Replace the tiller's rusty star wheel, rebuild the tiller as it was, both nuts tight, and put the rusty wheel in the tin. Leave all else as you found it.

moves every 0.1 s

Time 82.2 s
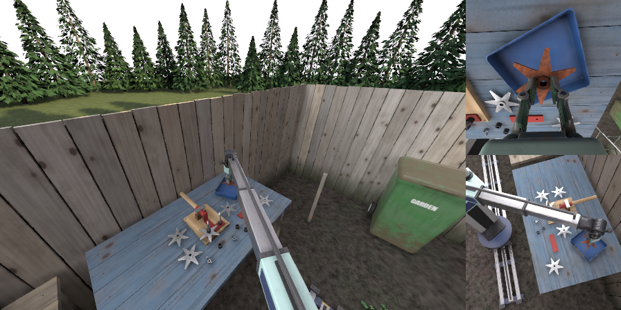C529 R492685487500600500569501572026e498629463

hold
hold
R500514499
R499529499
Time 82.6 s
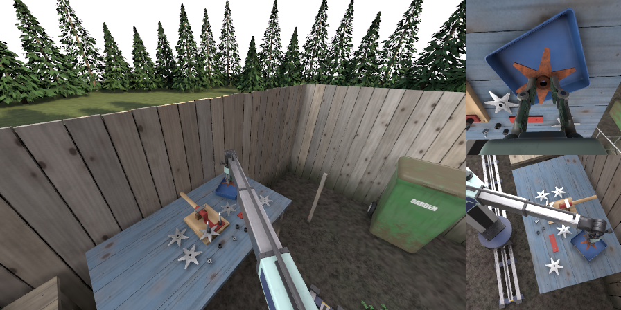C529 R493687488500600500569500572026e498629463

R499542499
R499545499
R499535499
R499522499
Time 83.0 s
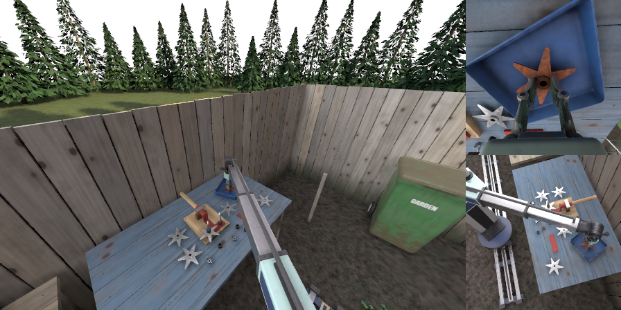C529 R492700487500600500569500572026e498641463

hold
R500503500
hold
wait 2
R500500500500500500520
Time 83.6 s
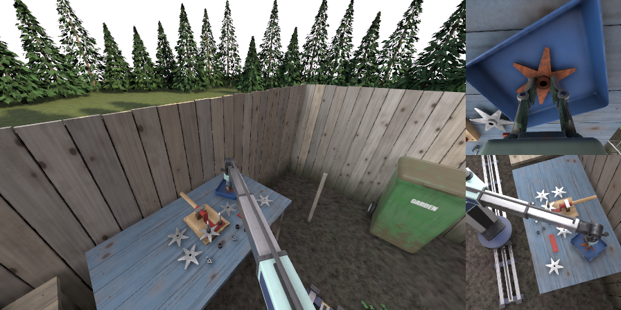C529 R492701487500600500569500572026e497643463

hold
hold
hold
hold
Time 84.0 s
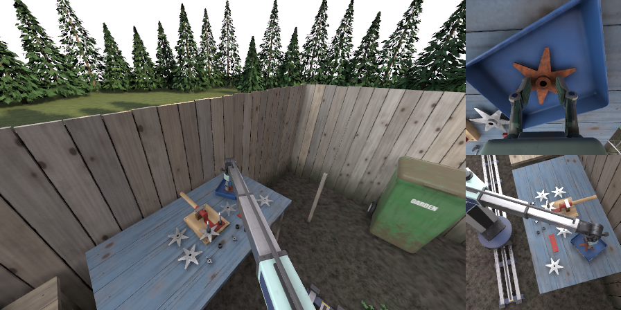C529 R492701487500600500569500572046e497643463

hold
R502489499
R507469497
R519459491
R536464483
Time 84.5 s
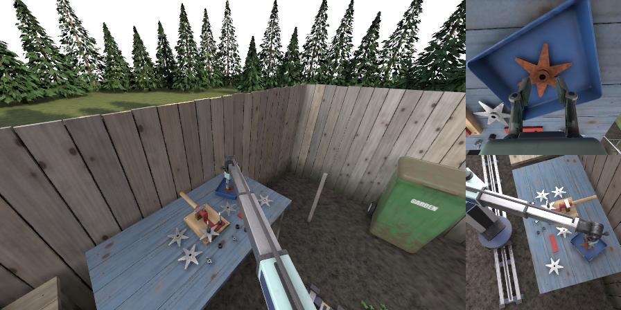C529 R494695486500600500569500572046e499637462

R551481475
R561496471
R565504469
R566508469
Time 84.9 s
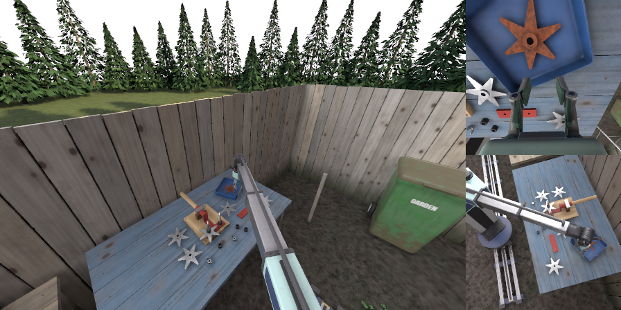C529 R511691478500600500569500572046e514633454

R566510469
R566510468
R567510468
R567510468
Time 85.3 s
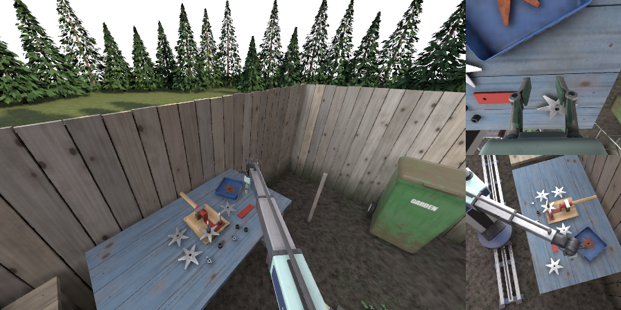C529 R531694469499600500569501572046e533636444

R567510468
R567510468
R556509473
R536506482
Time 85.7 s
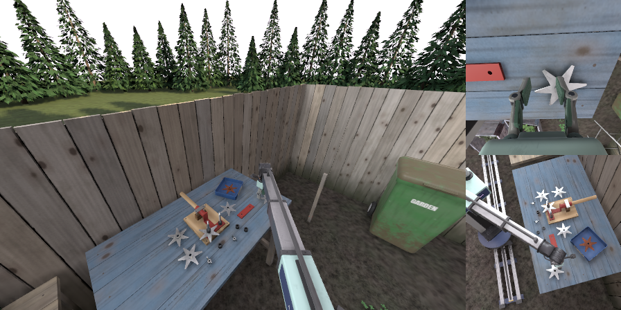C529 R551697459499600500569501572046e551639434

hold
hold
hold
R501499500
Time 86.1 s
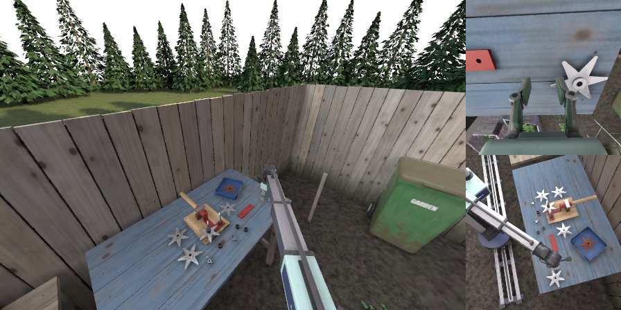C529 R556697457500600500569500572046e555639432

hold
hold
R513491509
R526482518
